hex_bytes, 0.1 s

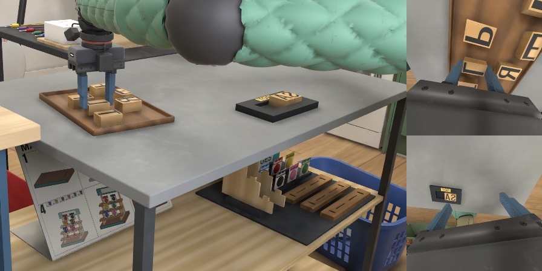R 230 89 1521, 0 100 0, 36 0 93, 110. L -206 368 1146, 0 100 0, 80 0 60, 50. Base. Camera 404, 3 35 94, 100 -8 0

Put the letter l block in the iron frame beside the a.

8008008008008008000007F581F75D8007FE7D5A29800800800
